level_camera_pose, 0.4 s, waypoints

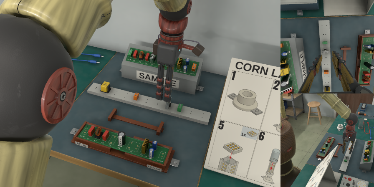R 94 577 732, -1 100 -1, -35 -1 -94, 38. Camera 1520, 1 63 78, 100 -2 0
R523644433499600499465499406038

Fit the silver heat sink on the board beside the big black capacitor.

R525648435500600500465500406038
